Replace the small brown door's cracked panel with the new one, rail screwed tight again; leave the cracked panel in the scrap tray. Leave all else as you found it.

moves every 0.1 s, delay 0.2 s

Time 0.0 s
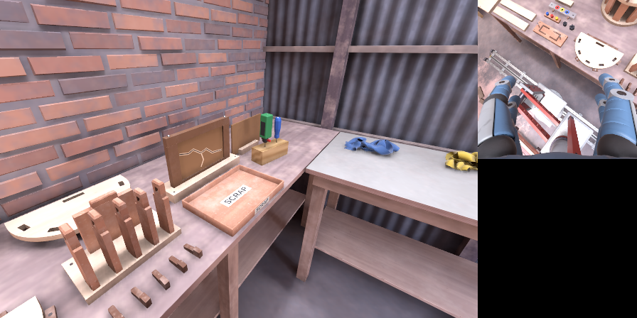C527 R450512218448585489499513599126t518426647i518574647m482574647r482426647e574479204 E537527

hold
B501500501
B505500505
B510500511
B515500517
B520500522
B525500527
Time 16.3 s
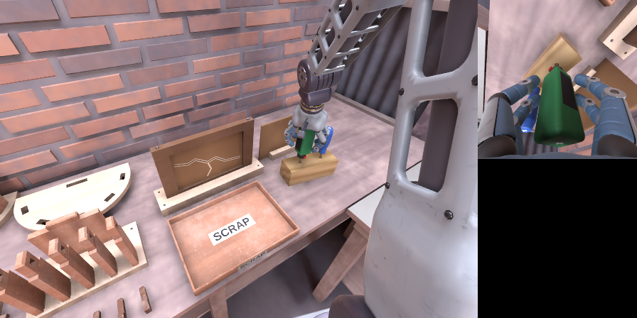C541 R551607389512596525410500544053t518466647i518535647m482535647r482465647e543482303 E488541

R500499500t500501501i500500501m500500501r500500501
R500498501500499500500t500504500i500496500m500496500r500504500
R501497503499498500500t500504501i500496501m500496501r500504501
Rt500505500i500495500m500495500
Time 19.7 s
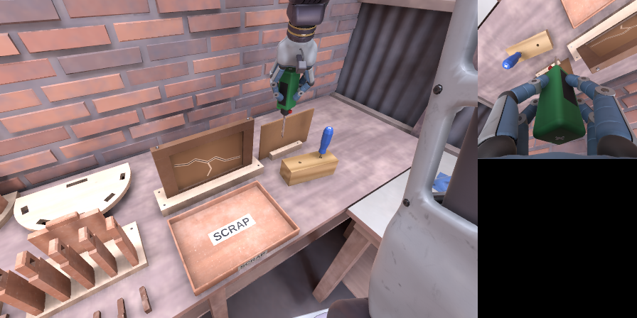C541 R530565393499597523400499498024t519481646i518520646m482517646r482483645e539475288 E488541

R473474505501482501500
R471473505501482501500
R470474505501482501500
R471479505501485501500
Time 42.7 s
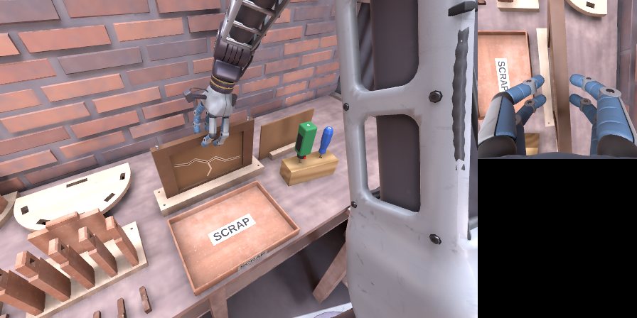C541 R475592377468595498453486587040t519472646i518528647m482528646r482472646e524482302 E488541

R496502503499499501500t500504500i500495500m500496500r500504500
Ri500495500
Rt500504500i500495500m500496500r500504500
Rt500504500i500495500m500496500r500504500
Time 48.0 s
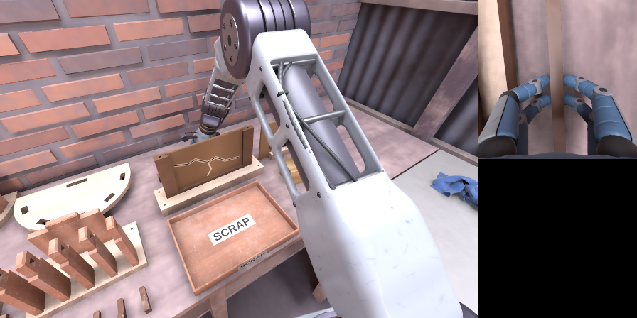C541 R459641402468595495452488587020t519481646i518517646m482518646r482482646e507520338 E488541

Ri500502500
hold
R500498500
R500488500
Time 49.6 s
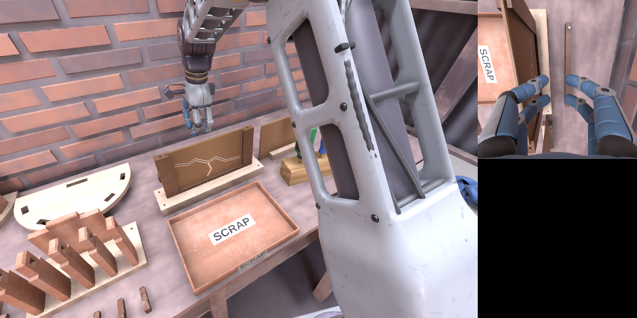C541 R466593390490600499449496586025t519479647i518520646m482520646r482480646e512493314 E488541

R514506475500500495500
R507521486
R503528495
R500530500500500499500
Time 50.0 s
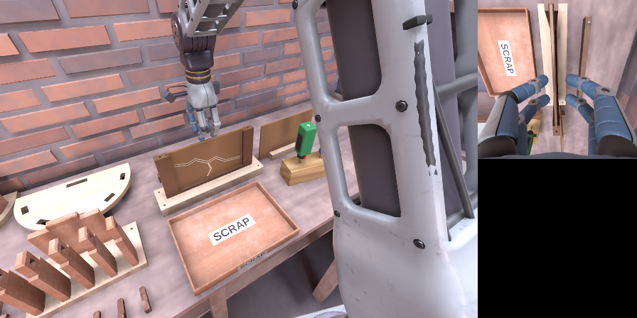C541 R473590378499600501449499586026t519479647i518521646m482520646r482479646e515485303 E488541

R500526500
R499515500
R500505500
R500500500
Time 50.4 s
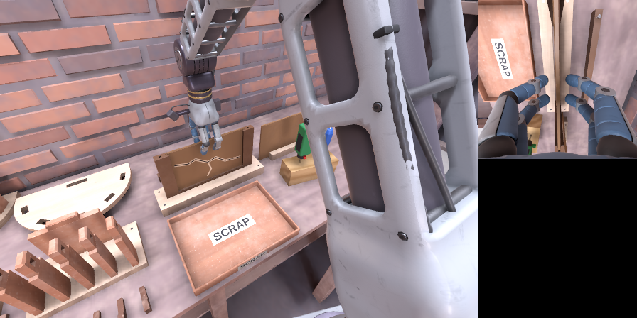C541 R473602377500600501449499586026t519479647i518521646m482520646r482479646e513487306 E488541

hold
Rt500502500i500499500m500499500r500501500
R502502501t500506500i500495500m500495500r500504500
R503504502
R503504501t500506500i500495500m500495500r500504500
Rt500506500i500495500m500495500r500504500
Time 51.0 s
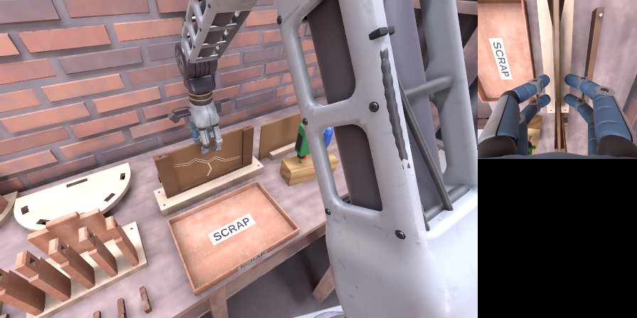C541 R474603378500600501449499586020t519482647i518519647m482518647r482481646e513488307 E488541

R500500500t500506500i500495500m500495500r500504500
Rt500506500i500495500m500495500r500504500
Rt500506500i500495500m500495500r500504500
Rt500505500i500495500m500495500r500504500
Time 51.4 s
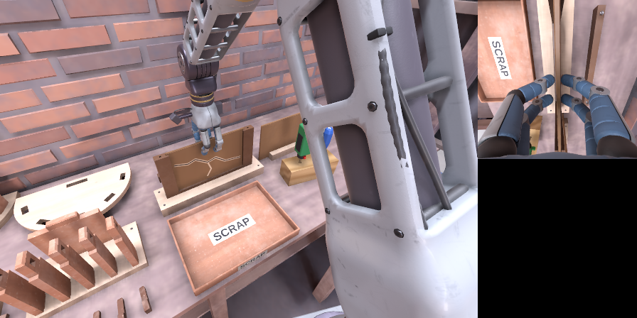C541 R474603378500600501449499586007t519490647i518513647m482512647r482485646e513488307 E488541

Rt500500499i500499500m500500499r500505500
Ri500500499m500500499r500505500
Rr500505500
Rt500502499i500497499m500498499r500501499
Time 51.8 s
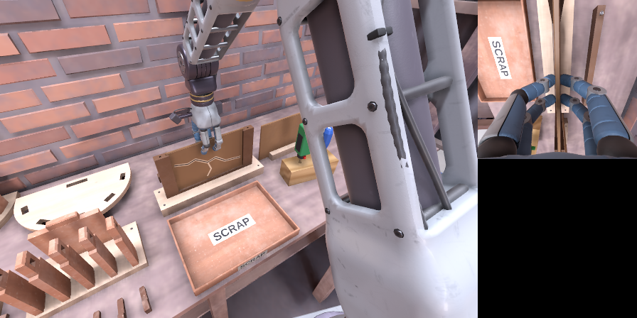C541 R474603378500600501449499586004t519491647i518511647m482511647r482490647e513488307 E488541

Rt500512495i500482493m500483493r500515493
Rt500522489i500469483m500470483r500528483
R500499500t500527483i500462474m500463475r500536474
R500493500i500463475m500464476
R500486500r500535476
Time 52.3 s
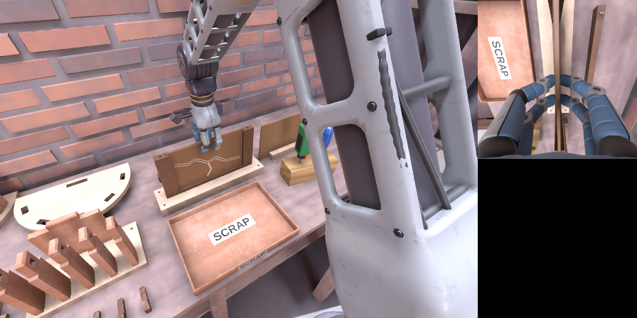C541 R474604378500600501449499586000t519493646i518509646m482509646r482493646e513488307 E488541

R500476500t500525484r500534476
R500467500
R500457500
R500451500
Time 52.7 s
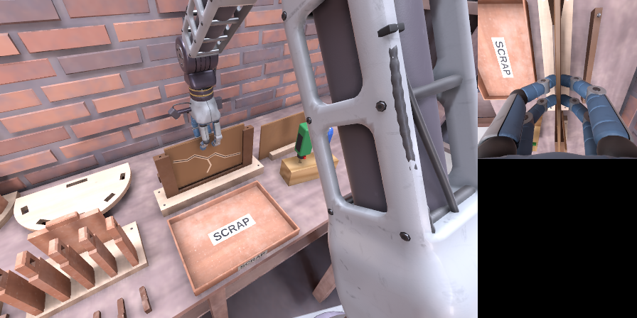C541 R474598378500600501449499586000t519494646i518509646m482509646r482493645e514487305 E488541

R500448500
R500449500
R500453500
R501459499
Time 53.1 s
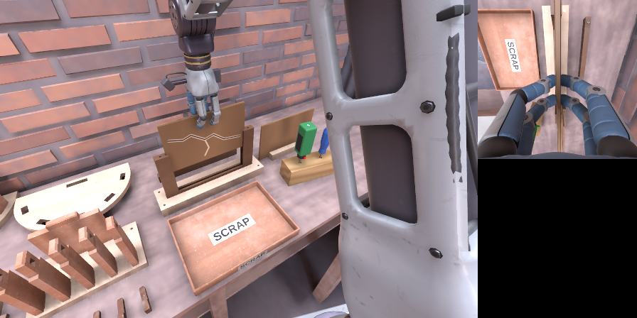C541 R474578378499600501449499586000t519494646i518509646m482509646r482493645e518482299 E488541

R502471495
R505484489499500499500
R509500479497500498500
R513511469497500498500
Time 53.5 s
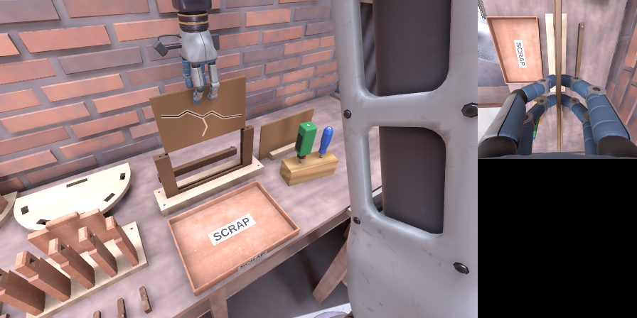C541 R475561377499600501449499586000t519494646i518509646m482509646r482493645e520480294 E488541

R517520462496501498500
R519525458495501497500
R519529457494500497500
R518530457494500496500
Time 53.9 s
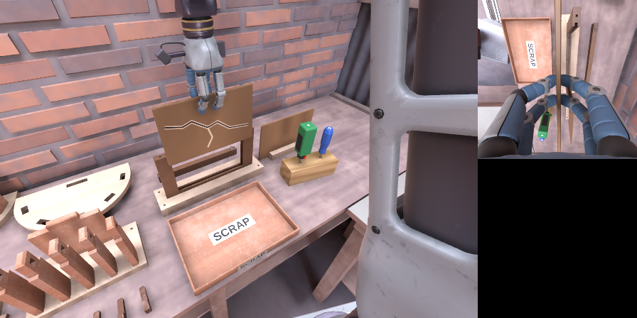C541 R480565365502600497449504586000t519494646i518509646m482509646r482493645e523476287 E488541

R518531458494501496500
R518532459494501496500
R518533459494501497500i500462474r500534477
R517534461494500497500
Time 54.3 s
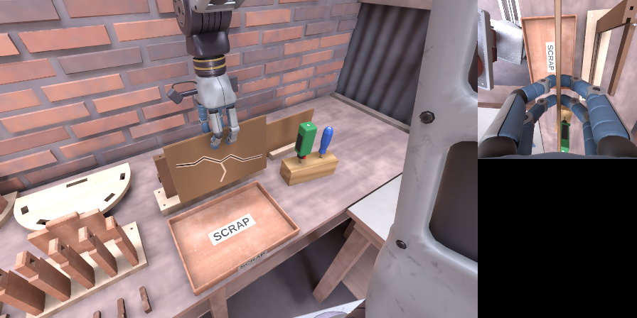C541 R488577347507599489450514586000t519494646i518509646m482509646r482493645e527473279 E488541

R516534464495500497500
R513533470496500497500
R509528479
R505522489
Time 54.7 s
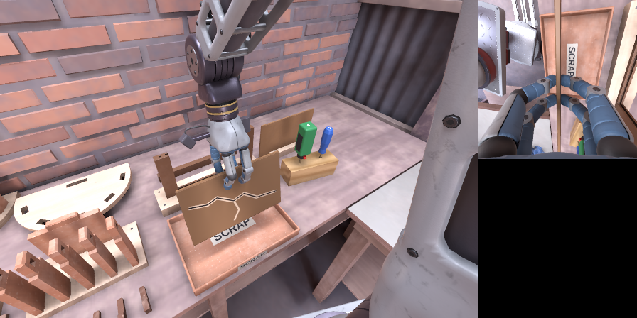C541 R495592330512597481451522585000t519494646i518509646m482509646r482493645e528473277 E488541

R503512495
hold
R500500500
hold
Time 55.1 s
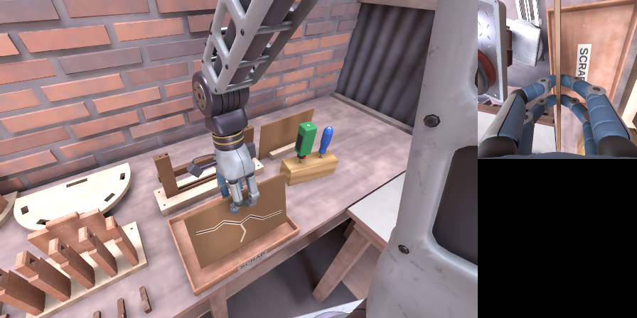C541 R498602324513597479452525584000t519494646i518509646m482509646r482493645e526473279 E488541

hold
hold
R502507495
R505515491499499501500
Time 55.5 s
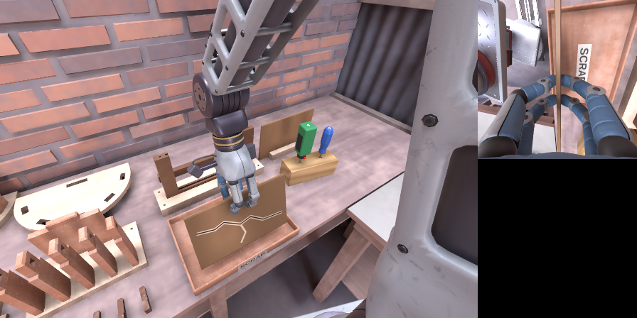C541 R498602324513597479452525584000t519494646i518509646m482509646r482493645e526474279 E488541

R505519491
R504519494
R502516496m500465477r500533478
R501512498t500520489i500470482m500472484r500526485
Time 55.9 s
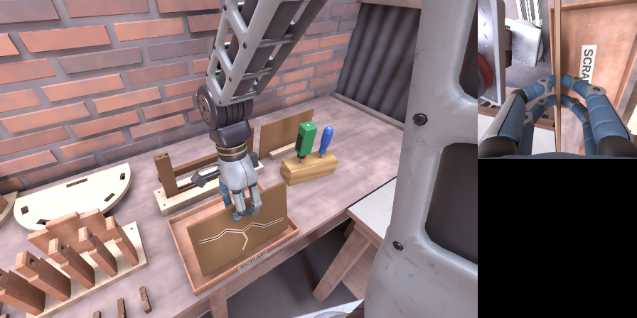C541 R500607321513597478451525584000t519494646i518509646m482509646r482493645e525474281 E488541

R498506502t500507497i500489495m500490496r500510496
R495503506t500499500i500500501m500500501r500500501
R493503511i500501500m500501500r500499500
R491505514t500499499
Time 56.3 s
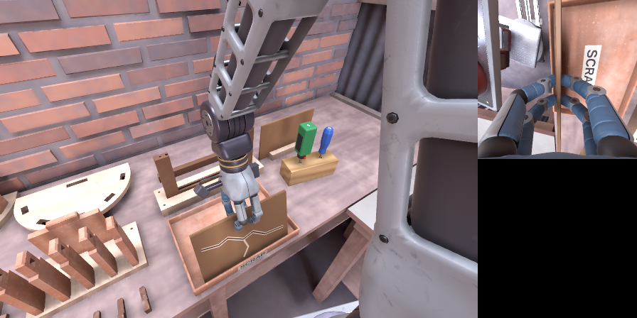C541 R500612320513597478451525584000t519493646i518509646m482509646r482493646e523476285 E488541

R490509517i500500499m500500499r500500499
R489512519t500498500i500502499m500502499r500498499
R489515520t500492500i500506499m500506499r500492499
R490518518t500488500i500510499m500511499r500487500
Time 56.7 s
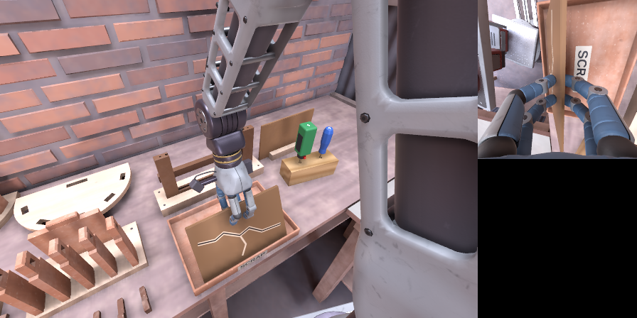C541 R497615326513597478451525583005t519491646i518512647m482512647r482491646e519478290 E488541

R490521517t500487501i500512500m500513500r500486501
R491523516t500488500i500512500m500513500r500487501
R493525512t500489501i500513500m500511501r500489501
R495526508t500489500i500515499m500510500r500489500
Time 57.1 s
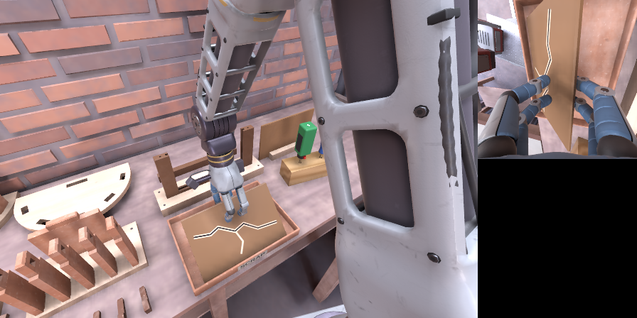C541 R492622334513597478451525583025t519480646i518521646m482522646r482480646e514484300 E488541

R497524505t500491500i500515499m500508500r500491500
R499523503i500507500m500507500
R500519501i500499501
R500515501i500496501m500503500r500498500
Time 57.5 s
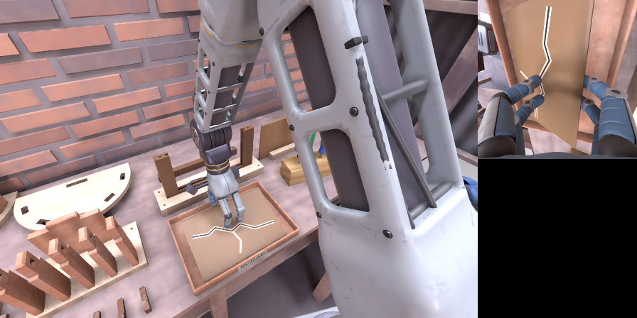C541 R490633338513597478451525583056t519466646i518538646m482535646r482467646e508491309 E488541

R498508503i500496500
R495503508i500497500m500499500
R494499510m500498500
R495499509i500498500m500498500
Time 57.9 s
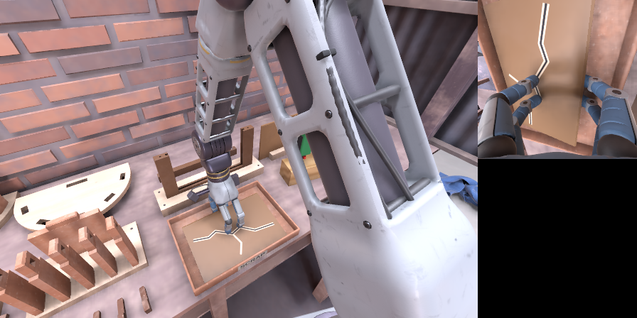C541 R490640338513597478451525584058t519464646i518538647m482539646r482464646e506495313 E488541

R497499505m500498500
hold
hold
hold
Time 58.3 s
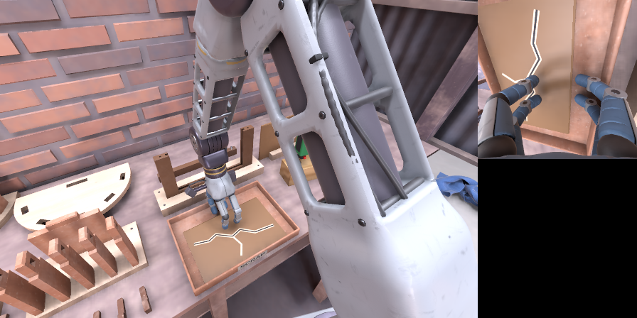C541 R488639342513597478451525584056t519464646i518536647m482537646r482464646e505496314 E488541

R500490501
R499479503t500501500i500498500m500498500r500502500
R498472504501500501500t500505500i500495500m500495500r500505500
R498470506t500508500i500492500m500492500r500508500
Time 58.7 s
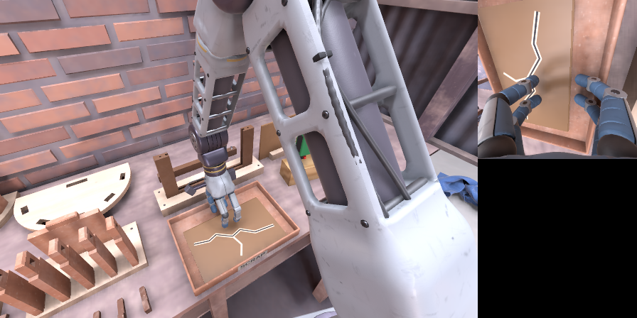C541 R487637342513597479451525584056t519464646i518536647m482537646r482464646e506495313 E488541

R502464510501500502500t500511500i500489500m500490500r500511500
R506459517501500504500t500504500i500497500m500496500r500503500
R512456523502500505500t500507498i500488497m500488497r500511497
R517458528503500505500t500501500i500499500m500499500r500501500
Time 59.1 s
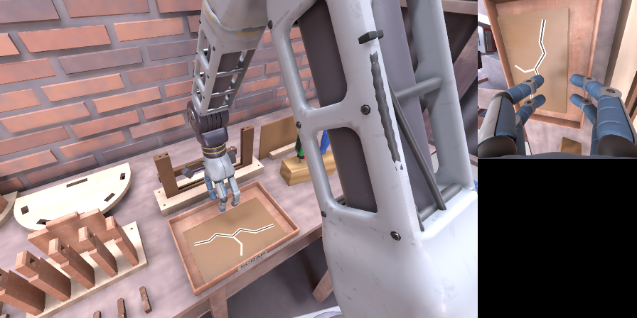C541 R487622346510597480450522584038t519473646i518527647m482528647r482473646e511489307 E488541

R521462533503500506500t500504501i500497501m500497501r500503501
R524467536503500506500t500504500i500494499m500494499r500506499
R526471537503500506500t500516495i500476492m500476492r500523492
R527473538503500507500t499500500i500500501m500499500r500500501
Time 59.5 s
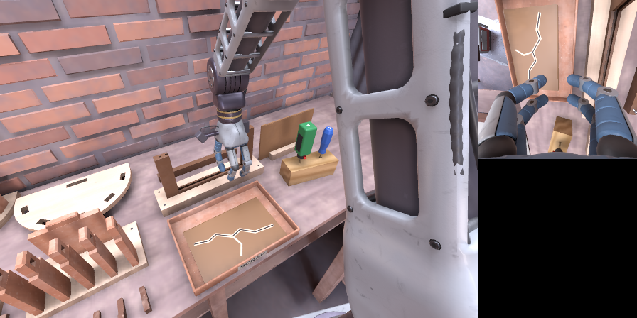C541 R494605359501599484449515585030t519477646i518523647m482524646r482476646e521483301 E488541

R529476539503500507500t500496502i500507503r500494503
R530478539503500507500t500492503i500513504
R531479540504500507500r500495501
R532481541504500507500i500502500
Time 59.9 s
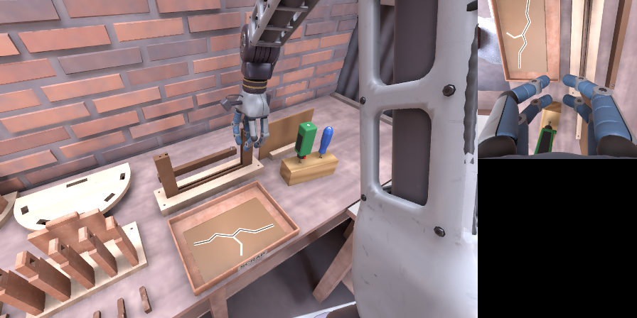C541 R506594375491599488448505585023t518480646i518519647m482519646r482481646e529482303 E488541

R532483541504500507500
R533485541503501507500
R533486541503501507500
R533488542504500507500
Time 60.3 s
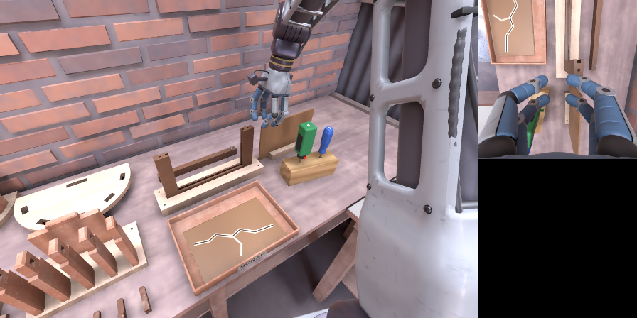C541 R519586393480598493448495585028t518478647i518522647m482521646r482478647e537485309 E488541

R533489542504500506500
R534490542503500506500
R532493540503500505500
R530495536503500504500
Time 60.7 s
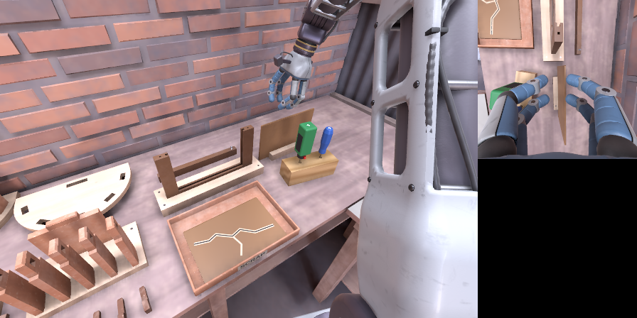C541 R533581411471596498449486585028t518478647i518522647m482521646r482478647e545492319 E488541

R523498528502500503500
R516501520501500502500
R508501511
hold
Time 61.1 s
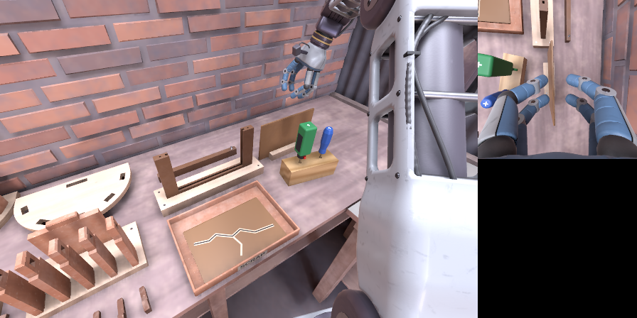C541 R544579425465594500450481584028t518478647i518522647m482521646r482478647e553503330 E488541

hold
hold
R499511499
R498522499
R497534499
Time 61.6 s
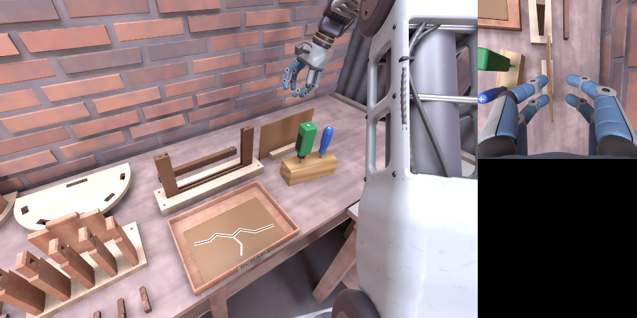C541 R546579427465594501450481584028t518478647i518522647m482521646r482478647e554506333 E488541

R497540499
R497544499
R498542500t500502500i500498500m500499501r500502500
R499537500500500501500t500505500i500495500m500496501r500505500
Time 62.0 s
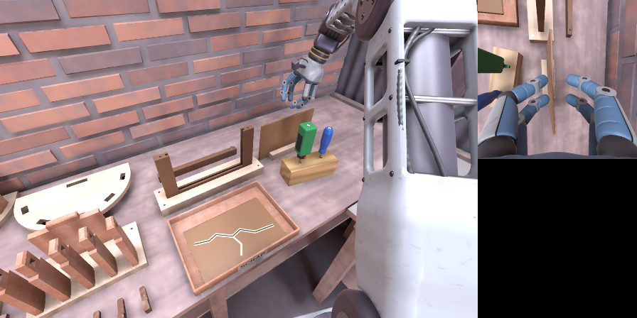C541 R545592426465594501450481584028t518478647i518522647m482521646r482478647e554508335 E488541

R500531500t500505500i500495500
R501523500t500505500i500494500m500494500r500505500
R500517500t500505500i500494500m500494500r500505500
R500509500t500505500i500494500m500494500r500505500
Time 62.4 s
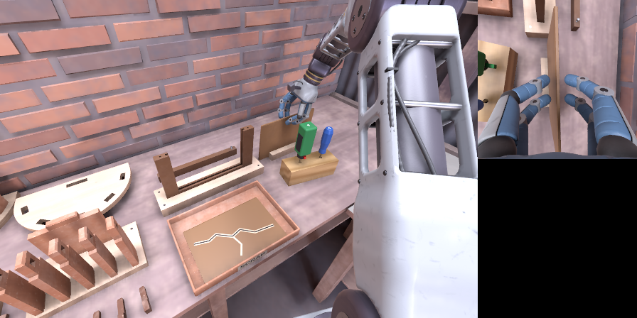C541 R544608426464593500450480584020t518482647i518518647m482519647r482482647e554512338 E488541

R500503500t500505500i500494500m500494500r500505500
Rt500505500i500494500m500494500r500505500
Rt500505500i500494500m500494500r500505500
Rt500505500i500499500m500494500r500500499
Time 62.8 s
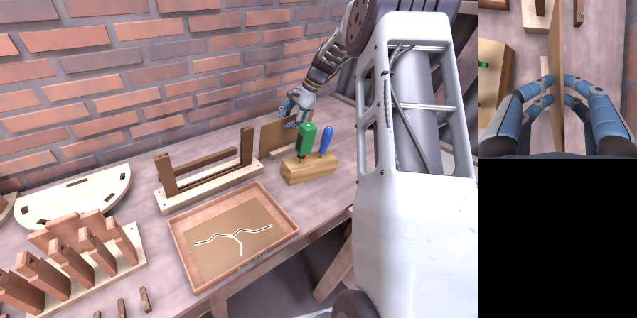C541 R544613426464593501450480584008t518488647i518512647m482512647r482487647e555514340 E488541

Rt500505497i500490495m500491496r500509496
Rt500515492i500475486m500477487r500523488
Rt500524485i500463476m500466476r500535478
Rt500526483i500462473m500464474r500537475
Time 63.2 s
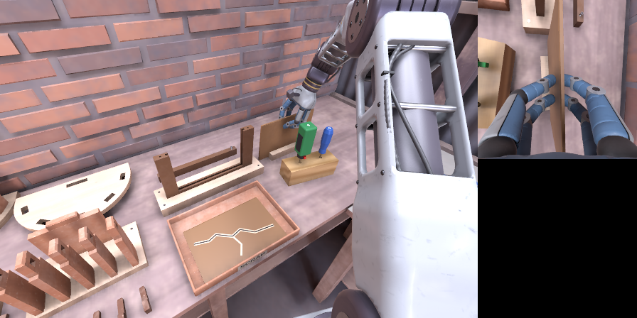C541 R544613426464593501450480584003t518491647i518510648m482508648r482489646e555514340 E488541

R500498500i500463474
R500491500t500525485m500465475r500536477
R500482500
R500478500i500462474
R500479500
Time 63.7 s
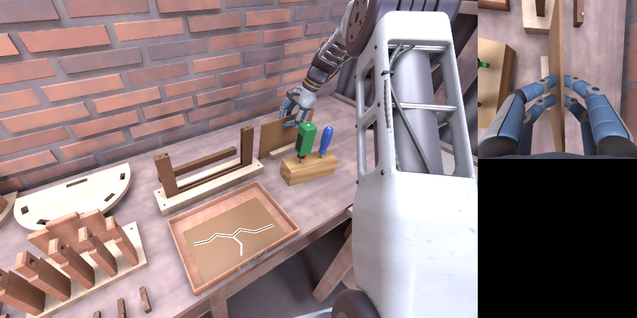C541 R544612426464593500450480584000t518493645i518508646m482506646r482491645e555514339 E488541

R500487500
hold
hold
hold
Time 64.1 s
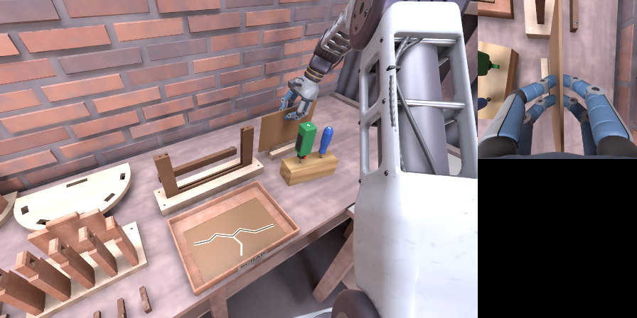C541 R544604426464593501450480584000t518493646i518508646m482506646r482491645e554511337 E488541

R500487500
R499472499
R498457498
R496451497499500499500
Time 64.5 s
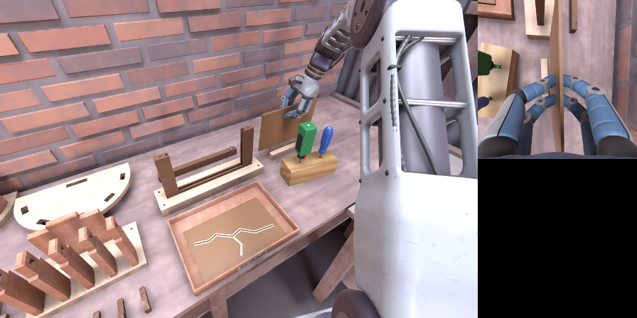C541 R544600426464593501450480584000t518493646i518508646m482506646r482491645e554510337 E488541

R493445495
R489444493
R485445490
R481448487
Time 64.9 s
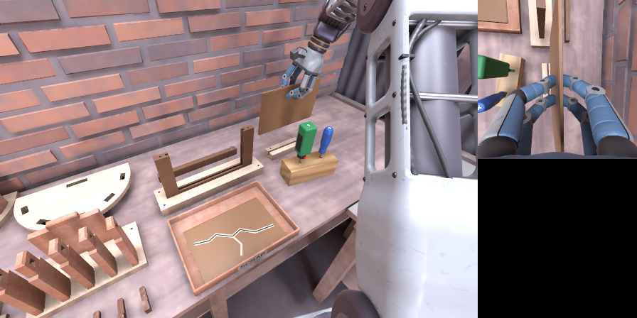C541 R542579424465594500450481584000t518493646i518508646m482506646r482491645e552504332 E488541

R476452483499500500500
R470456480
R465462476
R461469473
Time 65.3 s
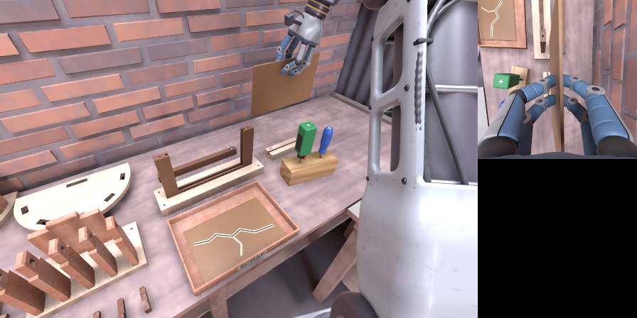C541 R533558418465594500450482585000t518493646i518508646m482506646r482491645e548496324 E488541

R457478471499499500500
R455485469
R454492468
R453498467
